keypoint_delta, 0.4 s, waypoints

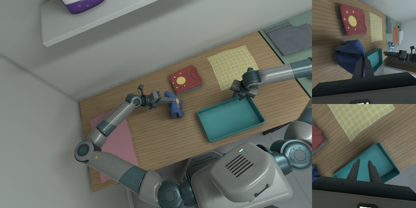R 291 1064 437, -3 100 8, 88 6 -46, 32. L -108 999 422, 71 66 23, 64 -75 19, 6. Base. Camera 1207, -19 91 37, 98 20 0

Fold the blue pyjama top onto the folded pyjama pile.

R500500500 L434562479503498501498505499 B500500500
